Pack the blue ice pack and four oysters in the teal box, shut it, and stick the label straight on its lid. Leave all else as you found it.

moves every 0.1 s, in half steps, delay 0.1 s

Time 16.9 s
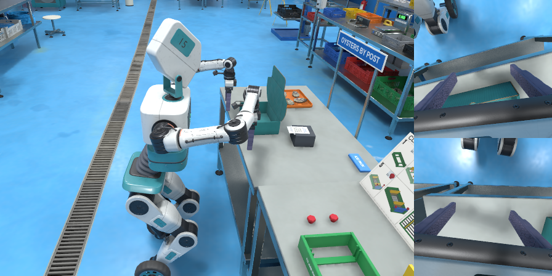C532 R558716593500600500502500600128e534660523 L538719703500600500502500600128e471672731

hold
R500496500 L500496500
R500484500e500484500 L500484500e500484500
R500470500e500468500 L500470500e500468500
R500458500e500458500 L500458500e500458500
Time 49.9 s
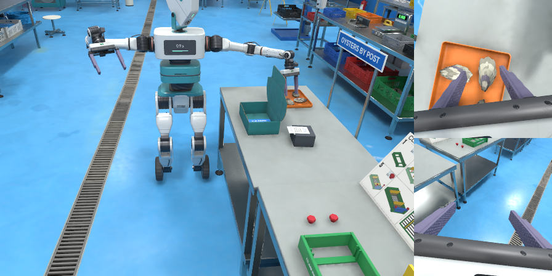C532 R379651660547558433418500443128e322645767 L653726766515594469410500457078e583667832

L493548495
L493552495500502500500
L497546494e497514497
L500540494e499518493
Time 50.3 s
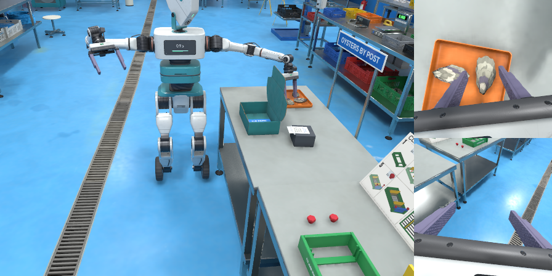C532 R379651660547558433418500443128e322645767 L651735765514594469409500459071e582669832

L502534496
L501520499
hold
hold
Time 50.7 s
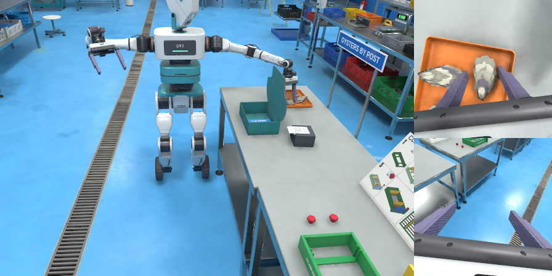C532 R379651660547558433418500443128e322646767 L652741764514594469409500459071e583671831

L500502500500500500471
hold
hold
hold
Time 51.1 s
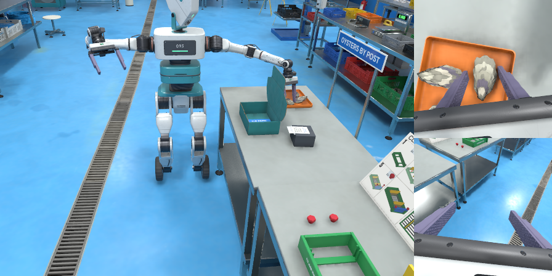C532 R379651660547558433418500443128e322646767 L652741764514594469409500459059e583671831

hold
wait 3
L492474500499498501500
L477450499500494503500
L443444497505482506500e488490525
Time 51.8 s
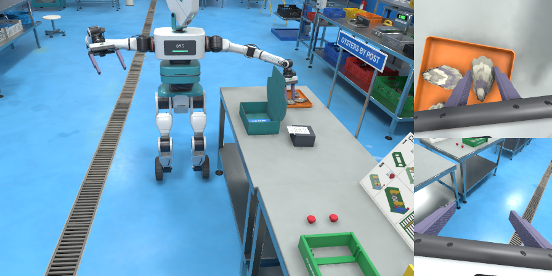C532 R380651660547558433418500443128e322646767 L651739764514594469409500458051e582670832

L411450494509472510500e480492532
L393464492511466512500e480492532
L384480492511464512500e483492526
L383486490511462512500e489496515
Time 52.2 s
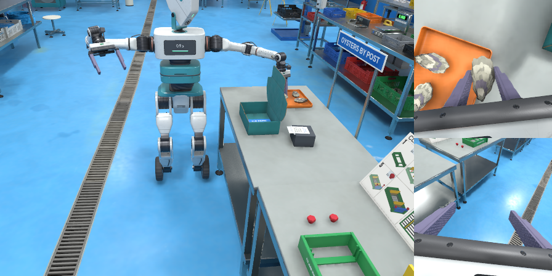C532 R379651660547558433418500443128e322646767 L631728763514597478421498439051e577668840

L383484490512460510500e498496504
L385478486512460508500e510492491
L388474478513460505500e524488476
L397470464510458502500e541484447
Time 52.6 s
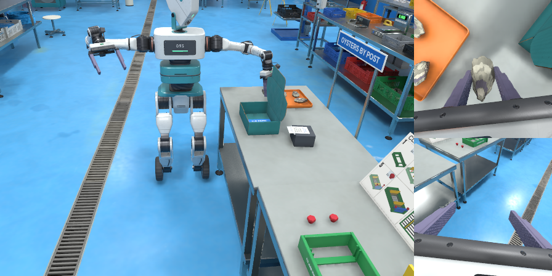C532 R379651660547558433418500443128e322646767 L606724760514599490443500418051e579666838

L412470448509458498500e556476422
L433470426505458493500e565464390
L452472409501460489500
L474480394498462486500
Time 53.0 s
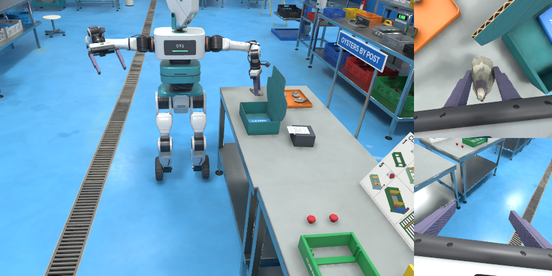C532 R379651660547558433418500443128e322645767 L590718750519598500468506406051e589662824

L487488388495464486500
L494496384489466485500
L499502390488468487500
L501508409491474490500
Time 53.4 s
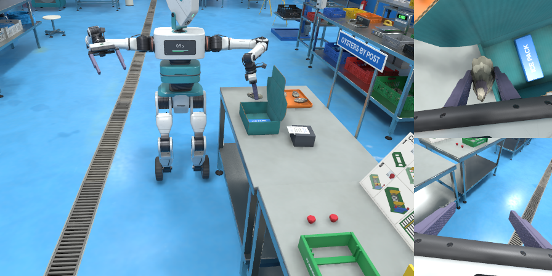C532 R379651660547558433418500443128e322645767 L586715723530595504498504400051e596645786

L502508436492482494500
L500504467494492497500
hold
L501500499
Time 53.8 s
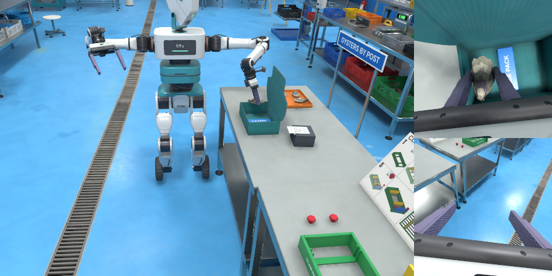C532 R379651660547558433418500443128e322645767 L586717712534594504510500400051e594642777

hold
L500504500
L499524501
L497550500
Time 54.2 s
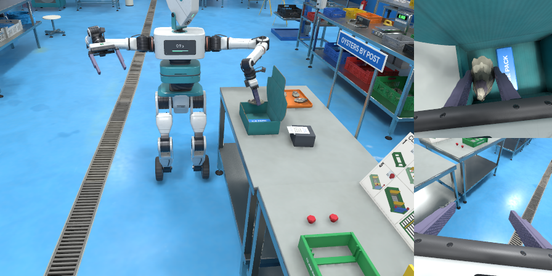C532 R379651660547558433418500443128e322645767 L586718711534594503510500400051e594643777

L497568500e496506484
L497576500e495506480
L499564499
L499548501
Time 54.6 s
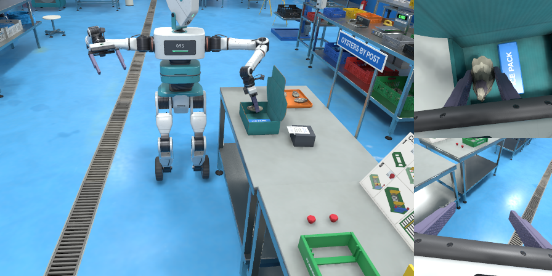C532 R379651660547558433418500443128e322646767 L586731711534594503510500400051e594644773

L499536501
L499528501500498500513
L500516500
hold
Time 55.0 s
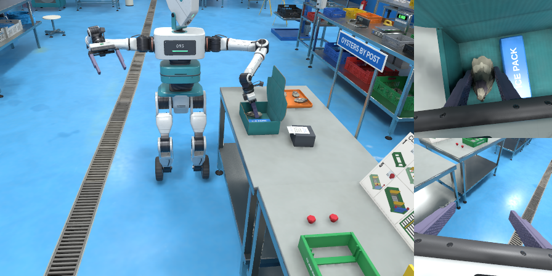C532 R379651660547558433418500443128e322646767 L585740712534594504510500401051e593646771

hold
hold
hold
L500472500
L500440500
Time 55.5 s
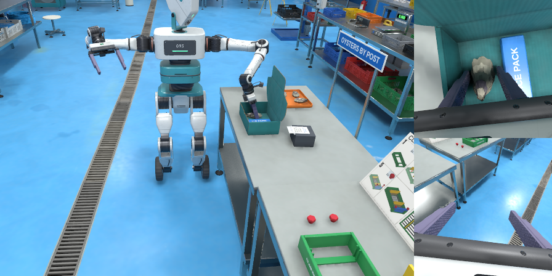C532 R379651660547558433418500443128e322646767 L586740712534594504510500401064e593646771

L500412506500500500503
L501398516500502500500
L505408541501502501500
L508430571503504503500
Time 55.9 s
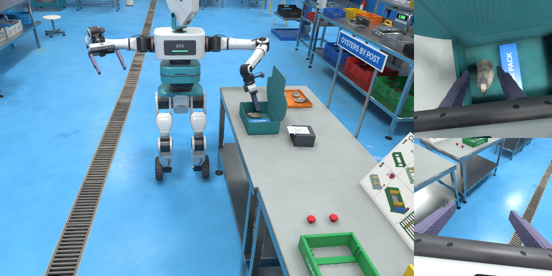C532 R379651660547558433418500443128e322646767 L586723713534594503510499400064e595644777

L511458595501504504500
L516480610501504504500
L522492616501504504500e483562629
L529496615503504503500e469562626
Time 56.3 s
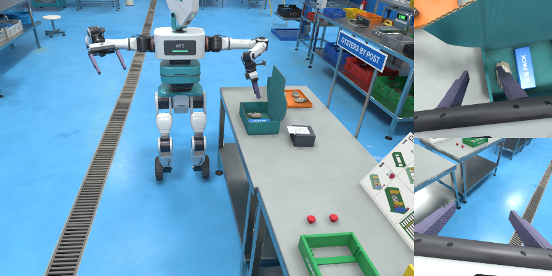C532 R379651660547557433418500443128e322646767 L589712735531595501506500400067e595654808

L539498611501500501500e456538627
L556496606500496500500e448500624
L575492591500492497500e450478602
L591490574497490494500e454480577
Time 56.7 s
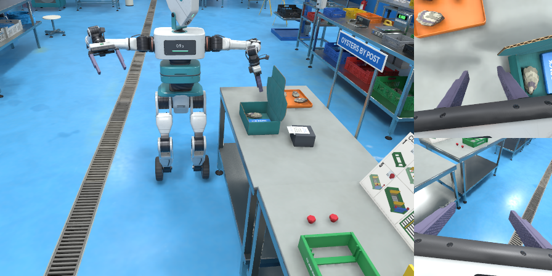C532 R379651660547557433418500443128e322646767 L597711756529596501506499400067e587658829

L605496553499488493500e471494545
L613504538500488492500e489498515
L617510521500488492500e506498492
L618514511503488492500e520494474
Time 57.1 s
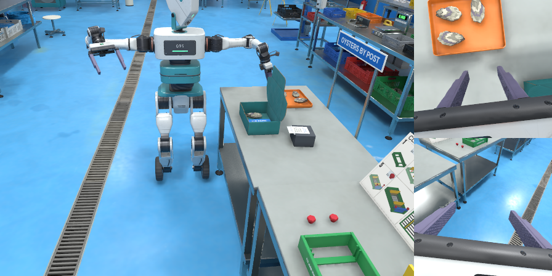C532 R379651660547557433418500443128e322646767 L622710769534594503515497401067e581656839

L620518507505490490500e524494467
L620518504503490489500e527492459
L619518503503490489500e529494452
L619518503503490489500e529494446
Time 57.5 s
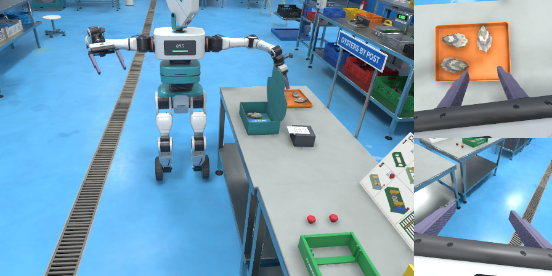C532 R379651660547557433418500443128e322646767 L648714771539592508523499403067e587654830

L613528502503490489500e530492441
L603538503503492489500e525494442
L575542502
L544540501500498494500
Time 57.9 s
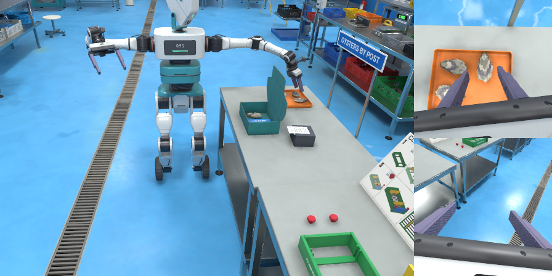C532 R379651660547558433418500443128e322646767 L669720773543589513529500404067e591653821

L517526498
L503510497
hold
hold
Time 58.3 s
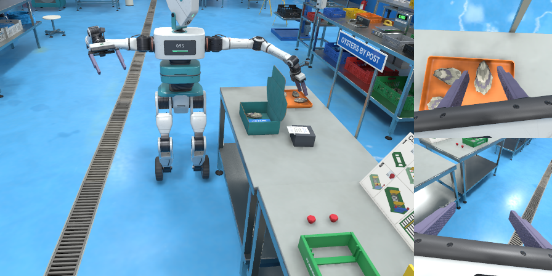C532 R379651660547558433418500443128e322645767 L675725773545588514530499405067e593653816

L483512499500506500511
L469524499501510501500
L477532502
L493536501500504500500
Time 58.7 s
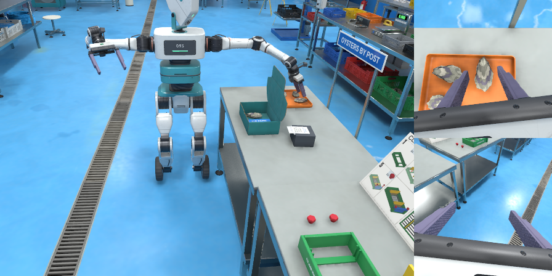C532 R379651660547558433418500443128e322645767 L672728773545588512526500404077e592653819

L503538500
L507538502
L510536502
L507530502
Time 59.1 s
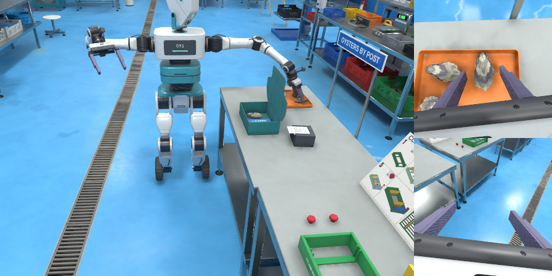C532 R379651660547558433418500443128e322645767 L671736773546588512525500403078e592653818

L503518500
L501506501e499508501
hold
L500498500500500500464
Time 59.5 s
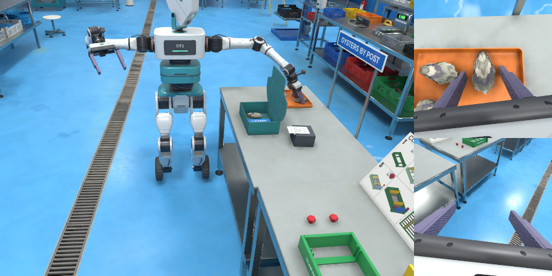C532 R379651660547558433418500443128e322646767 L672740774546588512525500403078e593653816

hold
L500500500
hold
hold
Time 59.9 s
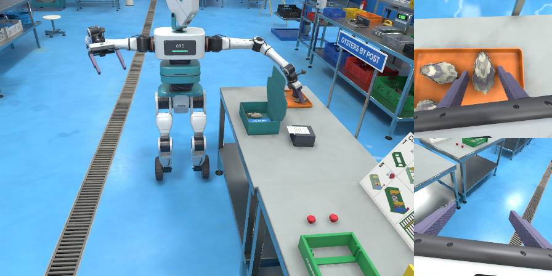C532 R379651660547558433418500443128e322646767 L673740774546588512525500403056e593653816

hold
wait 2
L487476501
L469454501496502501500
L436448504491502502500
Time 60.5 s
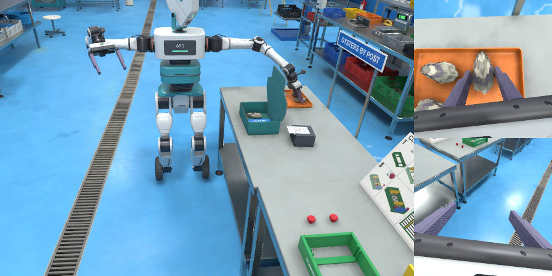C532 R380651660547558433418500443128e322646767 L671738774546588512525500403055e592653818

L406452504490504504500e461506582
L388464502490504504500e457508577
L380478499491504505500e457506566
L376486494491504508500e459502556
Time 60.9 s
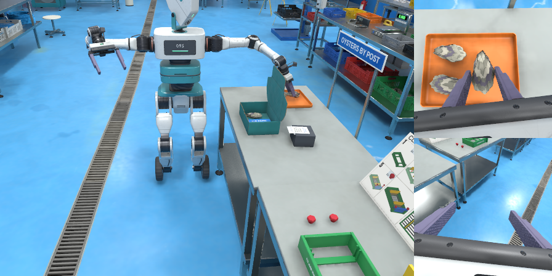C532 R379651660547558433418500443128e322646767 L650728774544590503522493403055e582655838

L376488489492504510500e465504542
L376488483495502510500e476504527
L378486476497502508500e487500515
L381482465499502511500e506496495
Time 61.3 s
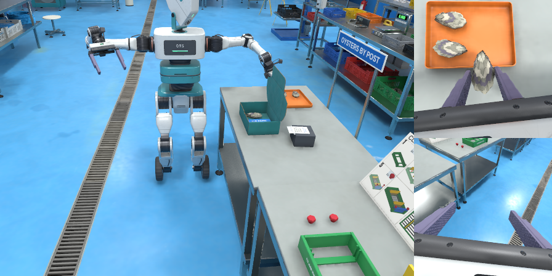C532 R379651660547558433418500443128e322646767 L623724771540592498520489403055e576655845

L386478455502502511500e525500471
L394478440505504512500e548496440
L404478428507504510500e564492412
L418478413507502507500e571492384
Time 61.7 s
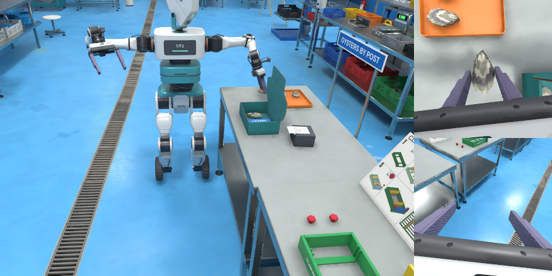C532 R379651660547558433418500443128e322646767 L602720763534594498519491402055e581654839

L434480401507502505500
L453484392507504502500
L469488385507504499500
L484492382506504495500
